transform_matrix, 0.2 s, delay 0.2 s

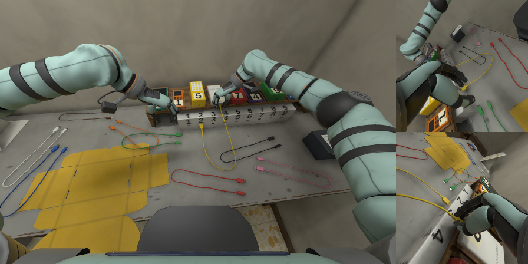R 568 -102 125, 0 0 -100, -11 99 0, 5, tips 14 32 103, 21 48 105, 9 51 106. L 406 107 217, 0 0 -100, -16 99 0, 29, tips 13 -19 104, 20 -60 105, 6 -60 105. Base. Head 0 48. Camera 120 1 538, 59 0 -81, 0 -100 0
right matrix: -0.994 -0.112 -0.002 0.568 -0.112 0.994 0.001 -0.102 0.002 0.001 -1.000 0.125; gripper: 0.005; thumb: 0.014 0.032 0.103; index: 0.021 0.048 0.105; middle: 0.009 0.051 0.106
left matrix: -0.987 -0.163 -0.004 0.406 -0.163 0.987 0.003 0.107 0.003 0.004 -1.000 0.217; gripper: 0.029; thumb: 0.013 -0.019 0.104; index: 0.020 -0.060 0.105; middle: 0.006 -0.060 0.105
base: 0.000 0.000 0.000
head: -0.001 0.839

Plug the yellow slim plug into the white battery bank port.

right matrix: -0.994 -0.110 0.000 0.573 -0.110 0.994 0.001 -0.105 0.000 0.001 -1.000 0.125; gripper: 0.000; thumb: 0.018 0.062 0.086; index: 0.016 0.032 0.097; middle: 0.004 0.032 0.095
left matrix: -0.987 -0.163 -0.005 0.406 -0.163 0.987 0.003 0.107 0.005 0.004 -1.000 0.217; thumb: 0.014 -0.018 0.104
